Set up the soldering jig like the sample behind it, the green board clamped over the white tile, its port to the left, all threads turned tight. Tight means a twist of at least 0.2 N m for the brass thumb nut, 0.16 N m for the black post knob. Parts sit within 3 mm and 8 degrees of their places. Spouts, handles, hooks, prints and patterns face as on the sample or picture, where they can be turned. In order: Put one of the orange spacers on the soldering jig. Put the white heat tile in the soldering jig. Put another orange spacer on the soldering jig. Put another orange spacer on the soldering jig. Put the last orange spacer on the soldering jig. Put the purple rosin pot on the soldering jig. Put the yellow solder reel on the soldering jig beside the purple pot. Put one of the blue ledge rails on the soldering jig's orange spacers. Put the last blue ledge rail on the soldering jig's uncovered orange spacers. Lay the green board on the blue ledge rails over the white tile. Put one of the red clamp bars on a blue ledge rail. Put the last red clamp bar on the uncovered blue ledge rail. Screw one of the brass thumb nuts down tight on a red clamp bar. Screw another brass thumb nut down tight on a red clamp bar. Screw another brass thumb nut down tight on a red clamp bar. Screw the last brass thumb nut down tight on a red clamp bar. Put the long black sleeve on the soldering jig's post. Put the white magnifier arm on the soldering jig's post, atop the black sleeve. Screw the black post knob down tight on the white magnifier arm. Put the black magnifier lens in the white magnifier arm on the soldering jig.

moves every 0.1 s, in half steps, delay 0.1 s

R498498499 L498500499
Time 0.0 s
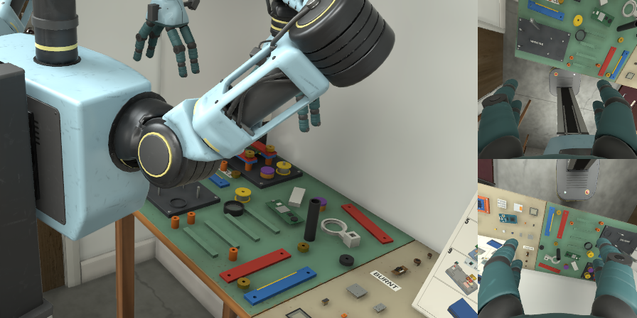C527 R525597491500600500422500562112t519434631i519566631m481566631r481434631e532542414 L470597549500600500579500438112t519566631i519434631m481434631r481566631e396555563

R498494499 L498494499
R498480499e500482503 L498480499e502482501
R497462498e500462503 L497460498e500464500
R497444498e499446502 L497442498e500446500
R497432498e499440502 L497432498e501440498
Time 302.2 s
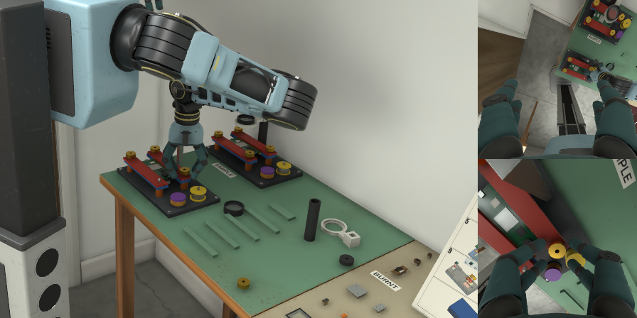C527 R481674573500600500599500513033t518476631i519524631m481524631r481476631e533604519 L442581612500600500586500449112t519566631i519434631m481434631r481566631e367539616

R514498501500342500500
R519498505500342500500
R518498509500344500500t500505500i500494500m500495500r500505500
R514498511500360500500
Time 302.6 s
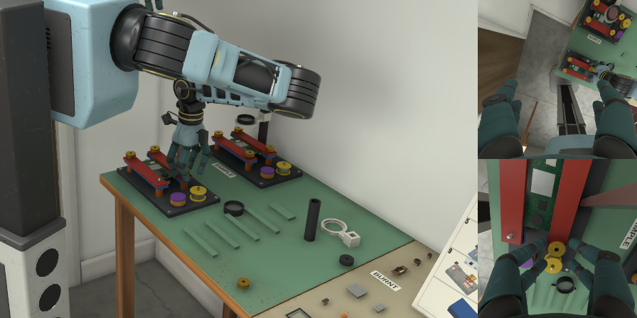C527 R483674573500600500554500584033t518476631i519524631m481524631r481476631e535598521 L442581612500600500586500449112t519566631i519434631m481434631r481566631e367539616

R509498512501384498500t500505500m500495500r500505500
R504500508501424498500t500501500i500495500m500495500r500505500
Rt500506498i500491497m500492497r500508497
Rt500514495i500479491m500481492r500519492
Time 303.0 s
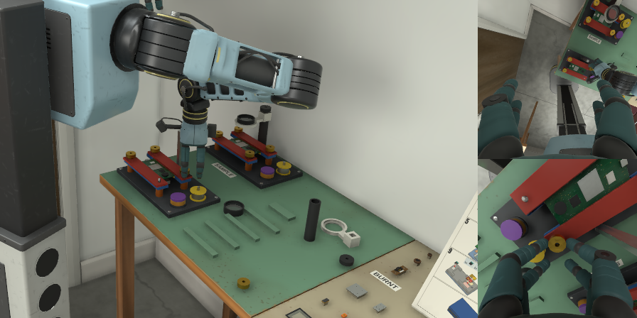C527 R485674575500600500490500599023t518480631i519519632m481519631r481481631e535595523 L442581612500600500586500449112t519566631i519434631m481434631r481566631e367539616

R500500497500502500500t500521490i500470484m500472485r500528485
R499498494500528500500t500520491i500470484
R499498489500560500500t500520492m500484492r500516492
R498498483500598500500t500519492i500471485m500486492r500515492
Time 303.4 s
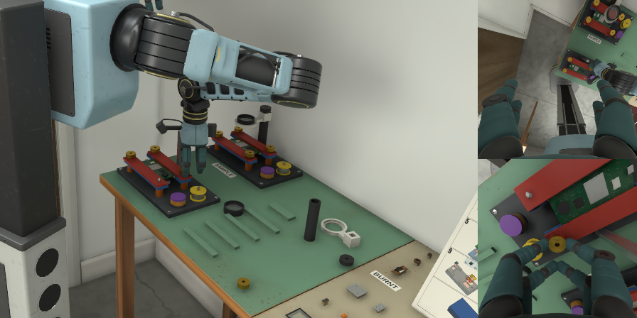C527 R485674575500600500487500599019t518483630i519517631m481505626r481495626e535595523 L442581612500600500586500449112t519566631i519434631m481434631r481566631e367539616

R493498479500628500500t500518493i500471486m500486493r500514493
R489498479500646500500i500473486m500487493r500513493
R485498478500654500500t500517494i500474488m500488494r500512494
R481498482500658500500t500516494m500489495r500511495
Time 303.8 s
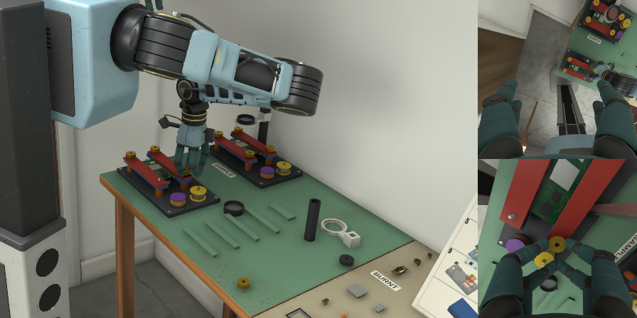C527 R485674573500600500546500589019t518483630i519517631m481505626r481494626e535598520 L442581612500600500586500449112t519566631i519434631m481434631r481566631e367539616

R478498485502660501500i500476489m500490495r500510495
R475498490502660501500t501515495i500477490m500491496r500509496
R472500496502660501500t501514495i500479491m500493496r500508496
R473498502500660500500t501513496i500480492m500494497r500506497
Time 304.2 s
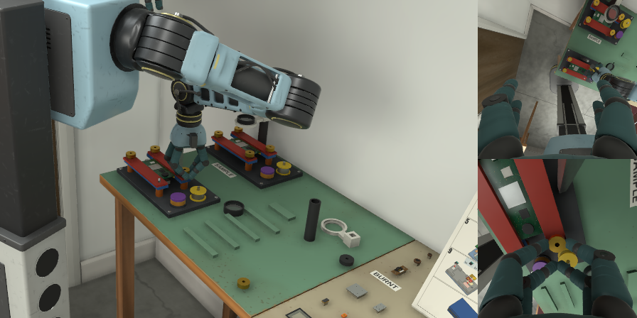C527 R482674570500600500597500523019t518482630i519517631m481506627r481494627e534603517 L442581612500600500586500449112t519566631i519434631m481434631r481566631e367539616

R475498509500658500500t500512496i500481493m500495498r500505498
R477500513500658500500t500511496i500482493m500496498r500504498e478536505
R482500516502658501500t500510497i500484494m500497499r500503499
R485500519502660501500t500509497i500485494m500499499r500501499
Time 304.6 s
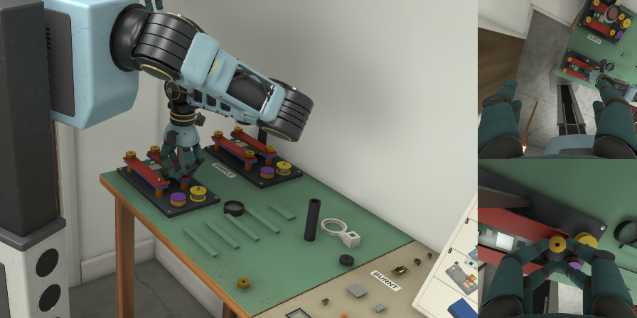C527 R478674571500600500581500441019t518483631i519518631m481506627r481494627e531610517 L442581612500600500586500449112t519566631i519434631m481434631r481566631e367539616

R490500523500660500500t500508498i500486495m500499500r500501500
R496500525500660500500t500507498m500501500r500500499
R501500524500658500500i500487495r500501500
R505500522501658498500r500499500
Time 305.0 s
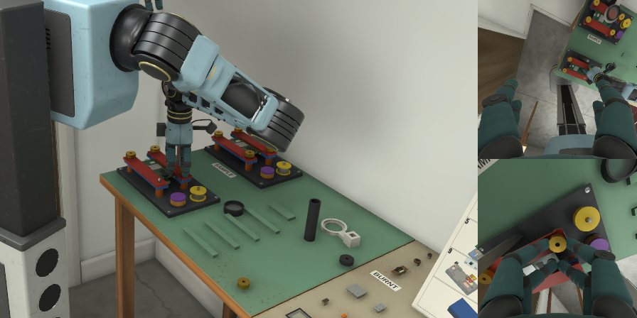C527 R476674574500600500507500400020t518482631i519518631m481507627r481493627e526615517 L442581612500600500586500449112t519566631i519434631m481434631r481566631e367539616

R511500521501658498500i500487496
R516500518500658500500r500501500
R520500513500658500500m500499500
R522500507500658500500i500485495m500498500
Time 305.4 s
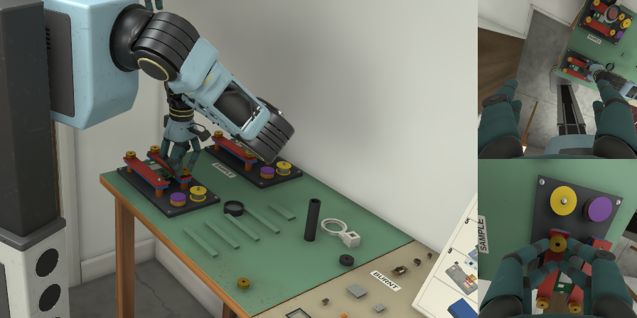C527 R477674578500600500429500430020t518483631i519519631m481508627r481492628e522621516 L442581612500600500586500449112t519566631i519434631m481434631r481566631e367539616

R523500503501658498500i500486495
R524500499501660498500m500499500
R523500493501656498500t500506498i500488496m500501500r500499500
R520500490500640500500t500505498i500489496m500502500r500498500
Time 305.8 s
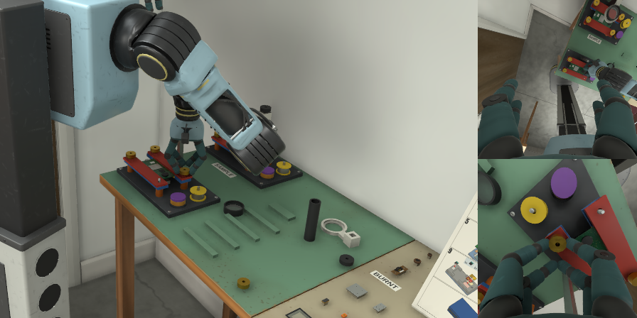C527 R481674579500600500400500509020t518483631i519518631m481507628r481493628e518626513 L442581612500600500586500449112t519566631i519434631m481434631r481566631e367539616

R516500490500616500500i500490497m500502501r500498501
R509500492500578500500i500489496m500501500r500499500
Rt501509498i500485495m500497499r500503499
Rt501511496i500482493m500494497r500506497
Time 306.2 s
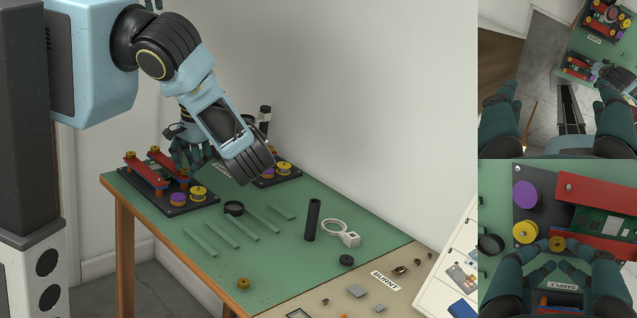C527 R484674578500600500428500570020t518482631i519518631m481509628r481491628e514630509 L442581612500600500586500449112t519566631i519434631m481434631r481566631e367539616

Rm500493497r500507497
Rm500496498r500504498
Rt500509497i500484494m500498499r500503499
Rt500507498i500488496r500502499
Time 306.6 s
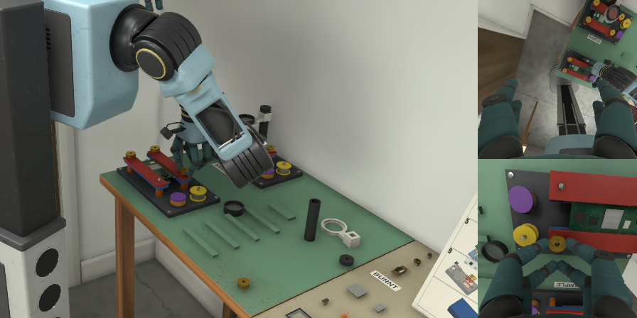C527 R484674578500600500433500575020t519482631i519518631m481507627r481493627e513631508 L442581612500600500586500449112t519566631i519434631m481434631r481566631e367539616

Rt500502500i500496499m500499500r500501500
Rt500499500i500501500m500501500r500499500
Rt500497500i500503500m500503500r500497500
R498500499500494500500t500495500i500505500m500505500r500495500
R494498501500470500500t500493500i500507500m500512502r500488502
R490494503500438500500t500496500i500504500m500513503r500487503
R484488500501402498500t500499500m500511503r500489503
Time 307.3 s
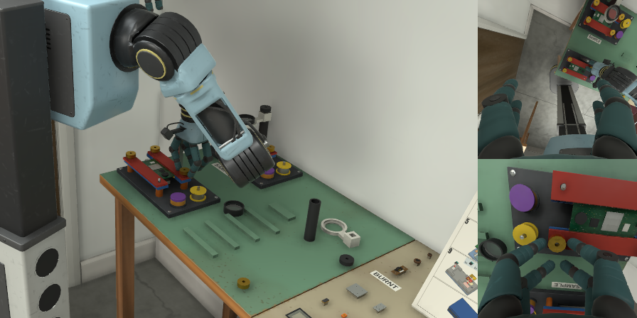C527 R484674578500600500428500569032t519475631i519524631m481514628r481486628e513631508 L442581612500600500586500449112t519566631i519434631m481434631r481566631e367539616

R480480497501372498500m500507502r500493502e546456529
R480478490500354500500m500504501r500496501e553448529
R483478486500346500500t500505500i500494500m500497501r500503501
R487486487497344500500
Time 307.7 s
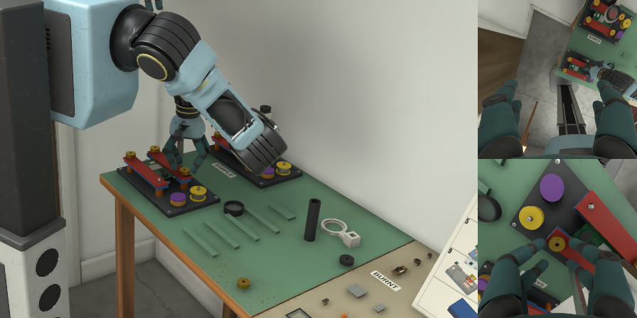C527 R481672578501600501400501508033t519476631i519525631m481523631r481478631e519625512 L442581612500600500586500449112t519566631i519434631m481434631r481566631e367539616

R489492489497342500500t500505500i500494500
R490496490497342500500t500505500i500495500m500496500r500504500
R490498490500342500500t500508497i500488496m500488496r500512496
R493498489500342500500t500503500i500498500m500498500r500502500
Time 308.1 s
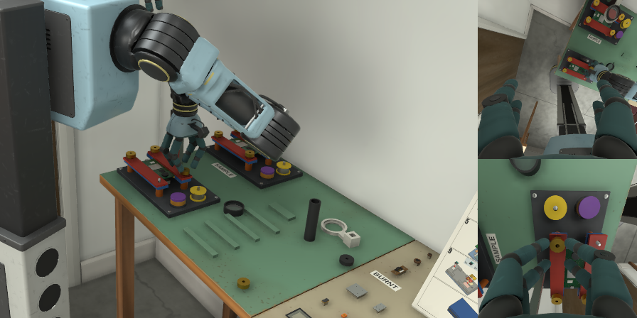C527 R479670576500600500429500430020t519482631i519518631m481518631r481482631e525618515 L442581612500600500586500449112t519566631i519434631m481434631r481566631e367539616

R494498488500342500500t500507498i500488496m500488496r500512496
R498498486500342500500t500498501i500503501m500503501r500496501
R501500486500342500500m500503501
R503500487500342500500i500506502m500506502r500494502
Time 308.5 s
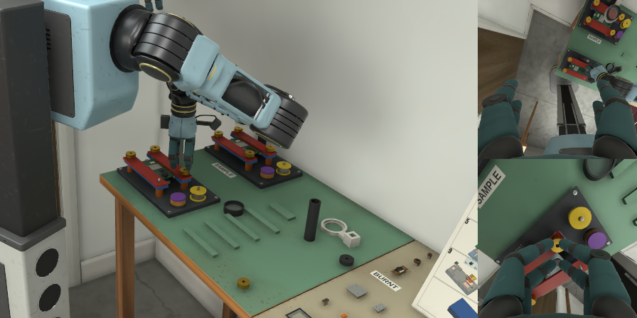C527 R478670575500600500507500400008t519487630i519511629m481511629r481489629e529613517 L442581612500600500586500449112t519566631i519434631m481434631r481566631e367539616

R506500489500342500500
R507498491500342500500
R509498492500342500500
R509498495500342500500
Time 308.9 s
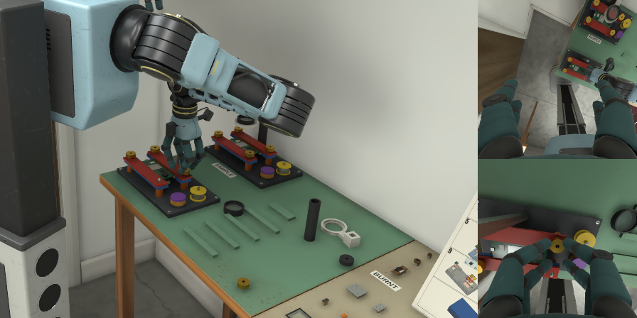C527 R479670573500600500581500441016t519484631i519515631m481516631r481484631e532607518 L442581612500600500586500449112t519566631i519434631m481434631r481566631e367540616

R511500496498342499500
R510500497498342499500
R510500500498342499500
R512498501500342500500
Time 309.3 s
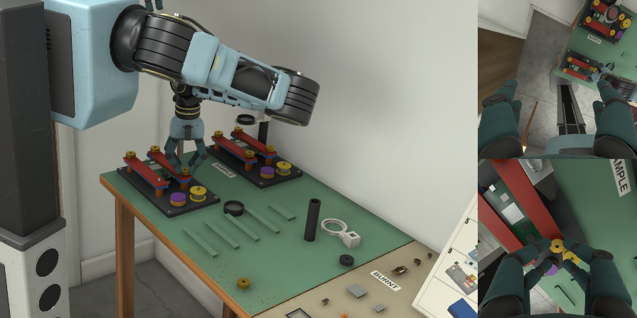C527 R481670573500600500597500523016t519484631i519516631m481516631r481484631e534602519 L442581612500600500586500449112t519566631i519434631m481434631r481566631e367540616

R516498502500342500500
R518498506500342500500
R519498508500344500500
R514498511500360500500
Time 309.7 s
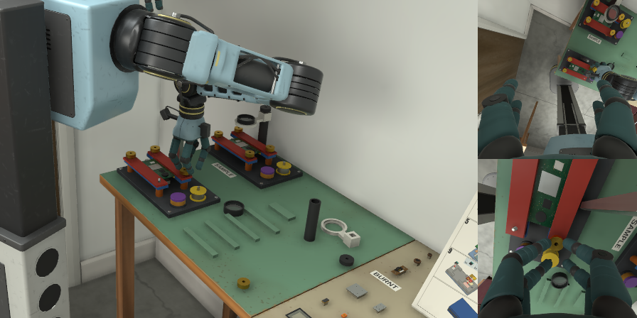C527 R484670573500600500546500589016t519484631i519516631m481516631r481484631e536597521 L442581612500600500586500449112t519566631i519434631m481434631r481566631e367539616

R509500512500384500500
R504504508500424500500
R502510504500458500500
R499512502
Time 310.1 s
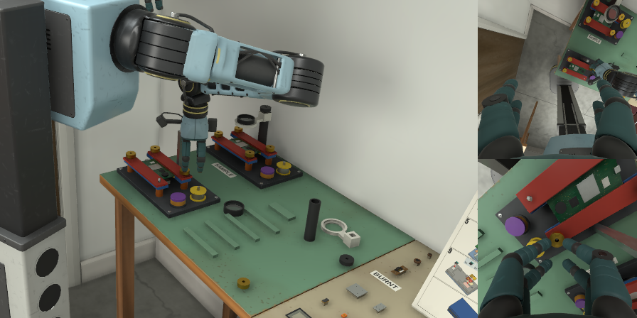C527 R485671575500600500488500599016t519484631i519516631m481516631r481484631e536594522 L442581612500600500586500449112t519566631i519434631m481434631r481566631e367539616

R498512499t500504500i500495500m500496500r500505500
R498508499
Ri500501500m500495500
R500504497500502500500t500505500i500501500m500495500r500505500
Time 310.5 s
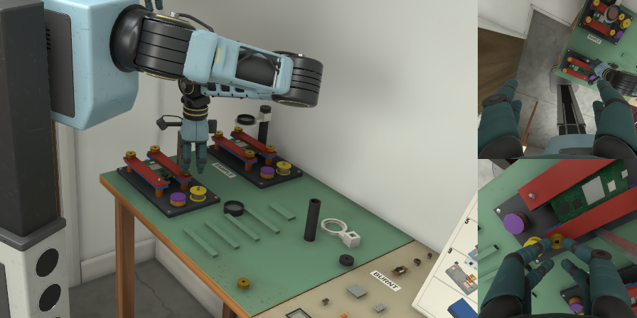C527 R485672576500600500483500599013t519485631i519514632m481513631r481488631e536594523 L442581612500600500586500449112t519566631i519434631m481434631r481566631e367539616

R500506497498508499500m500495500r500505500
R499504494498532499500t500505500m500495500
R499506492501562498500t500506500m500495500r500505500
R497506485501598498500m500496500
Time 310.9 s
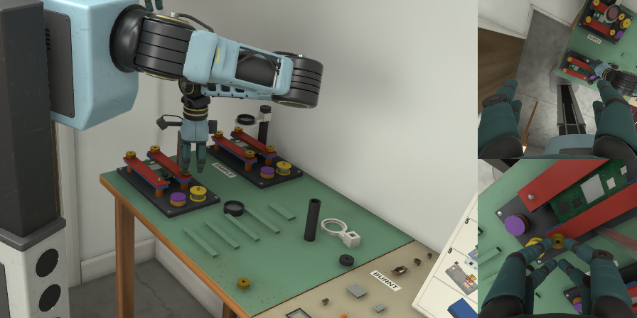C527 R485672575500600499491500600013t519487632i519516631m481508631r481492631e536594522 L442581611500600500586500449112t519566631i519434631m481434631r481566631e367540616

R495506481501628498500t500507499
R490508480500648500500t500508499
R486508482500656500500t500508497i500491497m500491496r500509496
R483508486501660498500t500519490i500472487m500474484r500526484e491530488
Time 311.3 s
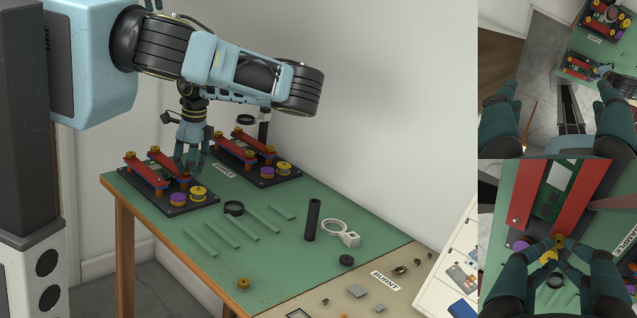C527 R484672572499600500554501584011t518489632i519517632m481507632r481493632e536597519 L442581611500600500586500449112t519566631i519434631m481434631r481566631e367540616

R480508490500662497500t500528482i500459473m500461469r500539469e489530494
R479508494498662499500t500531478i500458468m500458463r500542463
R477508497498662499500
R478508503498660499500
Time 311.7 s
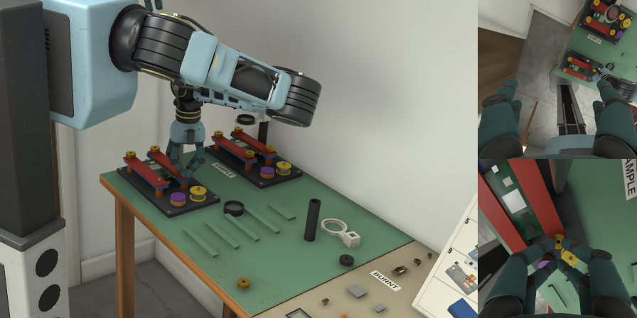C527 R481672570500600500599500513007t518490631i519513630m481504631r481495631e535602517 L442581612500600500586500449112t519566631i519434631m481434631r481566631e367539616

R479508507500660500500
R481508511500660500500
R483508515500662500500
R488508519499662502500
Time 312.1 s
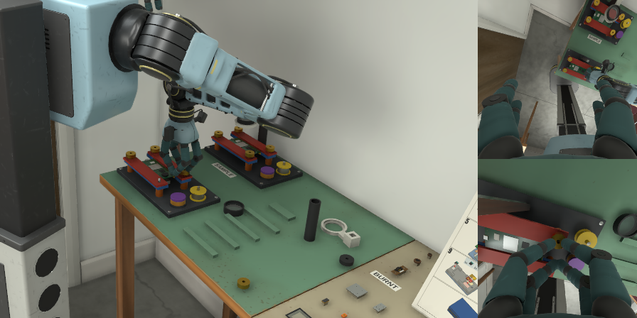C527 R477672572501600501575500434007t518490631i519513630m481504631r481495631e532608518 L442581612500600500586500449112t519566631i519434631m481434631r481566631e367539616

R492508519500662503500
R497508520500660503500
R501508521502660501500
R507508521502660501500
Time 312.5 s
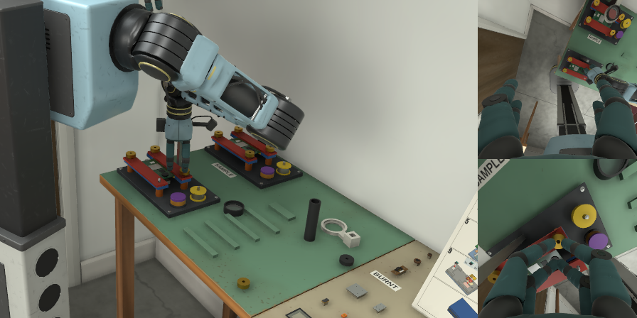C527 R476672575501600500498500400007t518490631i519513630m481504631r481495631e527614518 L442581612500600500586500449112t519566631i519434631m481434631r481566631e367539616

R511508519502660501500
R515508517502662501500
R519508512502662501500
R521508509502662501500
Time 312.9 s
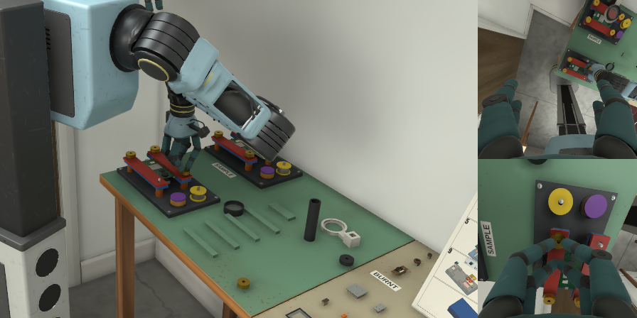C527 R478672578501600499423500436007t518490631i519513630m481504631r481495631e523620517 L442581612500600500586500449112t519566631i519434631m481434631r481566631e367539616

R522508505503658500500
R520508500503642500500
R517508498503618500500
R510508497501580498500
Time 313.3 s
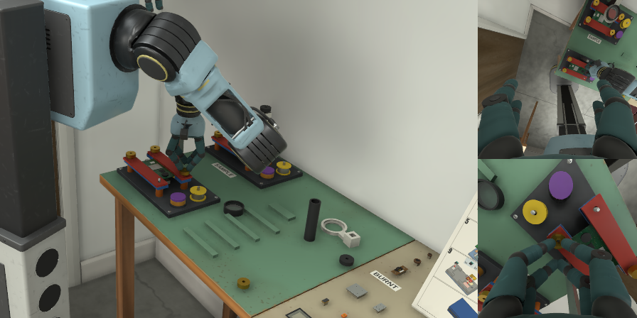C527 R481672579500600499401500512007t518490631i519513630m481504631r481495631e519625514 L442581611500600500586500449112t519566631i519434631m481434631r481566631e367539616

hold
hold
hold
hold
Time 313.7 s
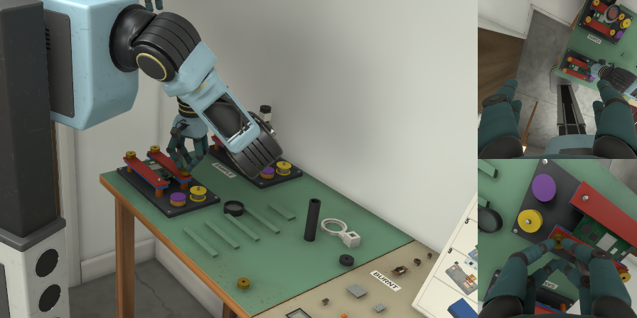C527 R482672579500600499407500536007t518490631i519513630m481504631r481495631e517627512 L442581611500600500586500449112t519566631i519434631m481434631r481566631e367539616

hold
R503508500503524500500
R504508498503544500500
R508508496503562500500
R508508496501566498500
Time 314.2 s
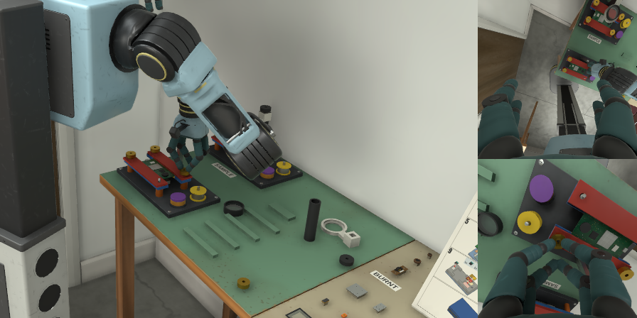C527 R483672579500600500410500544007t518490631i519513630m481504631r481495631e517627511 L442581611500600500586500449112t519566631i519434631m481434631r481566631e367539616

R505508497501552498500
hold
hold
hold
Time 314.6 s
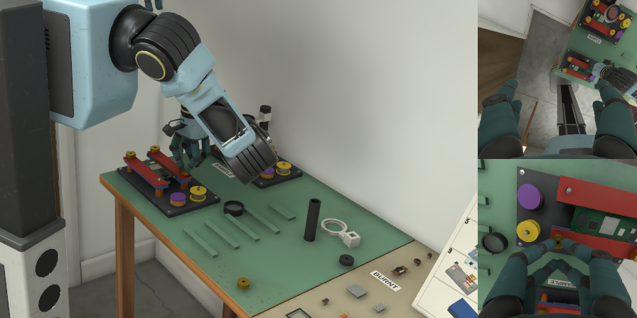C527 R484672578500600499425500567007t517490631i519513630m481504631r481495631e515629510 L442581611500600500586500449112t519566631i519434631m481434631r481566631e367539616

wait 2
Rt501529482i500461473m500463469r500537469
Rt501515491i500476487m500480486r500520486
Rt501497498i500498498m500505498r500495498
Rt501491500i500506501m500515500r500485500
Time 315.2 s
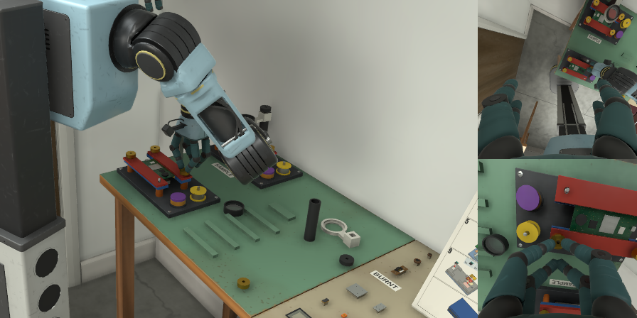C527 R484672578500600499426500568008t517489631i519513630m481505631r481495631e515629510 L442581611500600500586500449112t519566631i519434631m481434631r481566631e367539616

Rt501490501i500508502
Rt501490502i500511503
Rt501491502i500512503
Rt501495500i500509501
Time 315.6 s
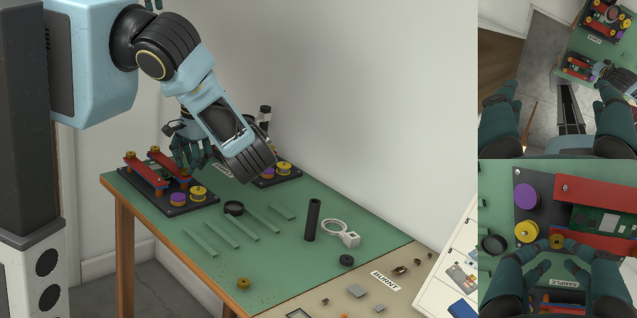C527 R484673578500600500427500569023t518479631i519518631m481518631r481482631e515629510 L442581612500600500586500449112t519566631i519434631m481434631r481566631e367539616

Rt500501499i500503500
Ri500498499
Rt500503500i500496500
hold
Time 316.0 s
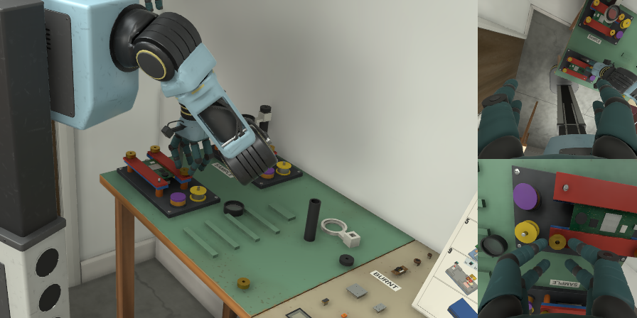C527 R484673578500600500428500569028t519479631i519523631m481520631r481480631e515630509 L442581612500600500586500449112t519566631i519434631m481434631r481566631e367539616

hold
Rt500501500i500499500
hold
R500490497t500495500i500504500m500505500r500495500
R500474497
R506458487500496500500
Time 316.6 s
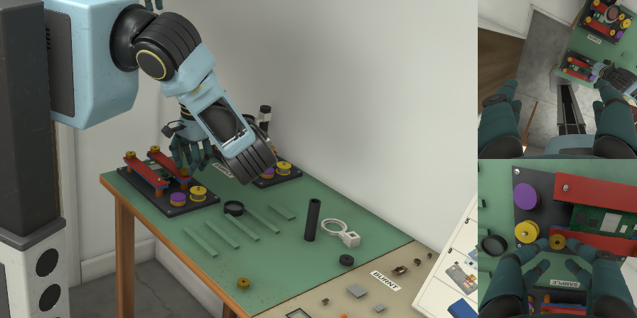C527 R484673578500600500428500569025t519480631i519521631m481520631r481480631e515630509 L442581612500600500586500449112t519566631i519434631m481434631r481566631e367539616

R519450466500492500500
R537454437500486500500
R556464407500480500500
R572476383500474500500
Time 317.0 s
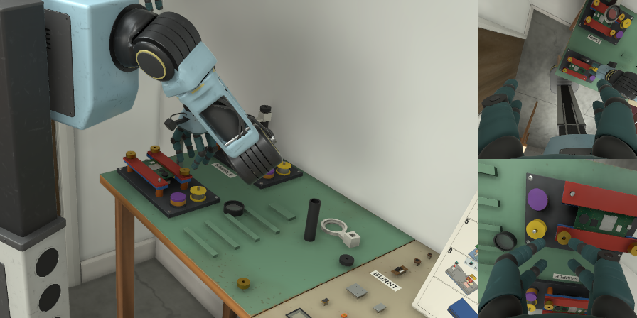C527 R486666574500600500425500567033t519475631i519524632m481524631r481476631e518628506 L442581612500600500586500449112t519566631i519434631m481434631r481566631e367539616

R583488369500468500500
R585498363497464500500
R585506360497460500500
R580510360498458499500
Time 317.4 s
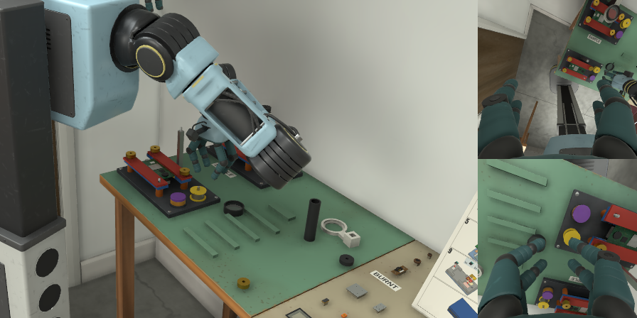C527 R499663555500600501416499554033t519475631i519524632m481524631r481475631e528616485 L442581612500600500586500449112t519566631i519434631m481434631r481566631e367539616

R576512359498456499500
R567514357498456499500e527222463
R561516355498456499500e502240504
R554520351498460499500e481284524
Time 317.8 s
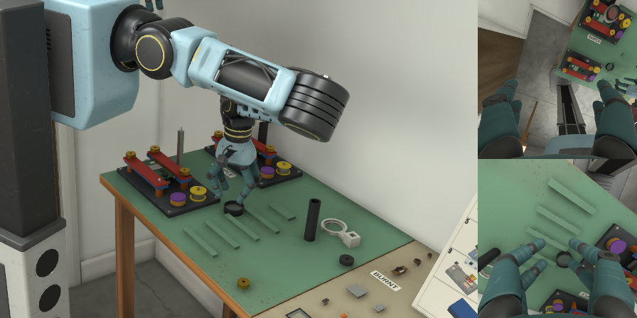C527 R511666533500600501406500534033t519475631i519524631m481525631r481475631e537580468 L443581611500600500586500449112t519566631i519434631m481434631r481566631e367539616

R545522347498462499500e470340525
R529526347498466499500
R514532353499468502500
R498538371499474502500
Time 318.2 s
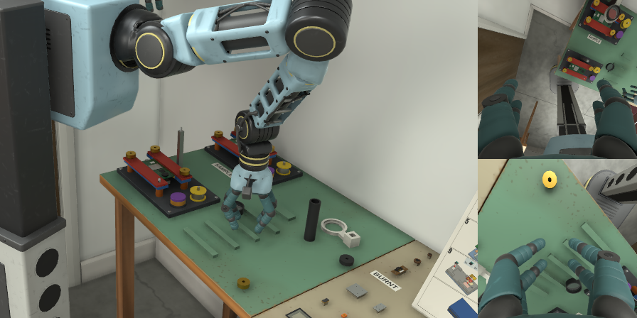C527 R519670510501600501401501512033t519475631i519524631m481525631r481475631e533550471 L442581612500600500586500449112t519566631i519434631m481434631r481566631e367539616

R485544394499480502500
R481544424497486500500
R483542456
R490534480498494499500
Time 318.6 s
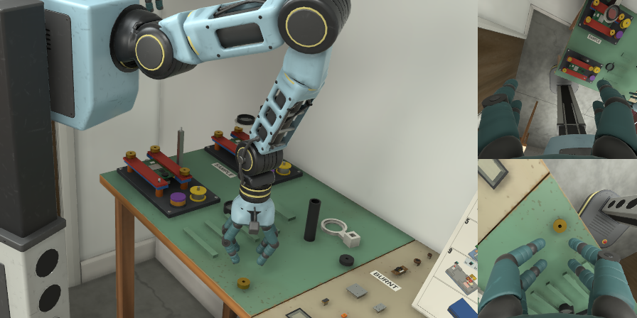C527 R519676492500600501400500500033t519475631i519524631m481525631r481475631e531550468 L443581611500600500586500449112t519566631i519434631m481434631r481566631e367539616

hold
R497510498
hold
hold
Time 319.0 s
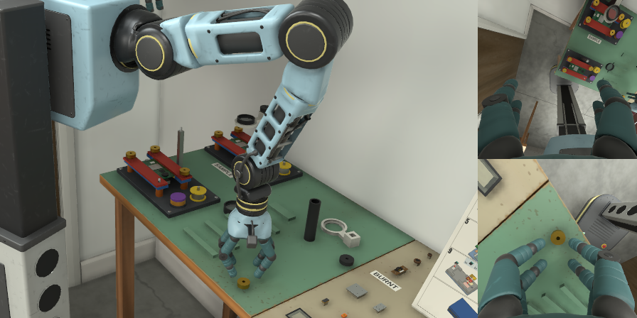C527 R518681489500600500400500497033t519475631i519524631m481525631r481475631e532554466 L443581612500600500586500449112t519566631i519434631m481434631r481566631e367539616

hold
R498504499
R497512500
R496518499
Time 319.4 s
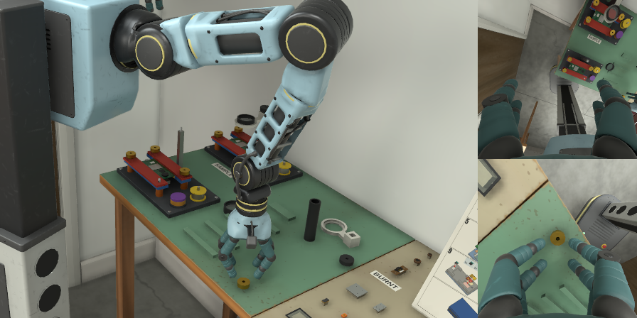C527 R518681489500600500400500497033t519475631i519524631m481525631r481475631e532555466 L443581612500600500586500449112t519566631i519434631m481434631r481566631e367539616

R497522500
R498522499
R498518499
R498514499
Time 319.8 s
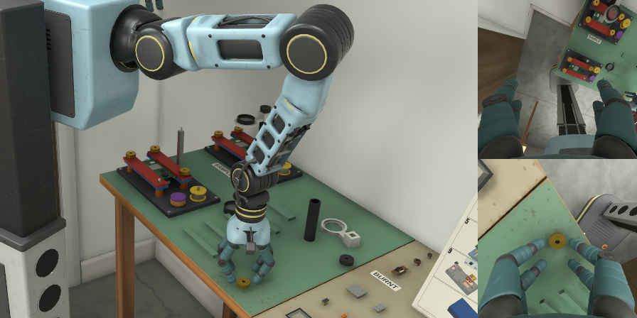C527 R517685489500600500400500497033t519475631i519524631m481525631r481475631e533558465 L443581611500600500586500449112t519566631i519434631m481434631r481566631e367539616

hold
R497504500
hold
hold
